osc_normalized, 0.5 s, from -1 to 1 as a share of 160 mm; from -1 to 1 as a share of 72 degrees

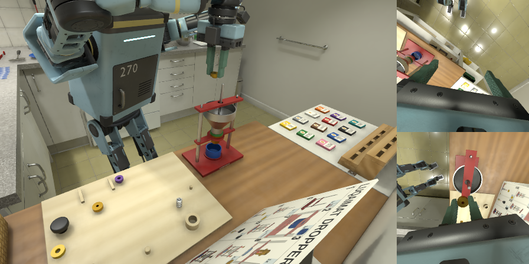R 508 -121 318, -1 0 -100, 99 -11 -1, 25. L 390 190 349, 0 0 -100, 0 100 0, 110. Base. Camera 730 -638 488, -37 74 -56, 87 49 6

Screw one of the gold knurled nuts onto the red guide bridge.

[0.280, 0.423, 0.079, 0.000, -0.001, 0.016, 0.69, 0.000, 0.000, 0.000, 0.000, 0.000, 0.000, -1.00, 0.000, 0.000, 0.000]
